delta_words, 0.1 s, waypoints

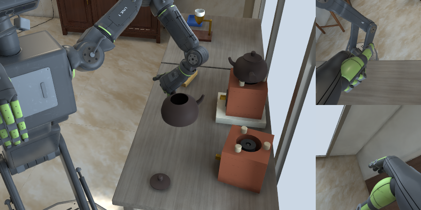R -309 480 559, 0 100 0, 56 0 -83, 96, tips 15 -12 123, 21 106 124, 4 106 125, -13 107 122, -28 104 102. L 46 807 1127, 8 92 38, 96 -17 23, 0, tips 65 -95 80, 21 -42 64, 6 -40 64, -10 -35 58, -25 -42 61. Base. Camera 984, 0 62 79, 100 0 0

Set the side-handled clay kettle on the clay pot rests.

R right 0 L right 4 up 9 near 24 tipnear 1 ccw 9t500499500i501499497m500499498r500497496l500499498 B500500500
